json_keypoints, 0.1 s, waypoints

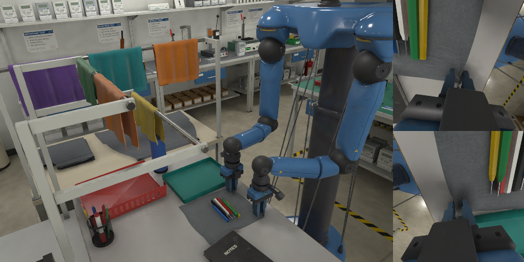R 376 -131 13, 0 0 -100, 100 -5 0, 20. L 387 53 13, -1 -1 -100, -100 6 1, 20. Base. Camera 1057 674 834, -48 -76 -45, -83 56 -5
{"right": {"points": [376.1, -130.6, 133.1, 356.2, -129.9, 13.1, 396.3, -132.0, 13.2]}, "left": {"points": [387.4, 54.2, 133.4, 366.4, 54.4, 13.5, 406.9, 52.1, 13.3]}, "base": [0.0, 0.0, 0.000]}

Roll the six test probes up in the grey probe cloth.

{"right": {"points": [377.7, -130.9, 131.2, 361.4, -129.6, 11.2, 394.4, -131.2, 11.2]}, "left": {"points": [390.7, 53.8, 131.2, 373.5, 53.7, 11.4, 405.8, 51.9, 11.1]}, "base": [-0.5, -0.5, 0.000]}
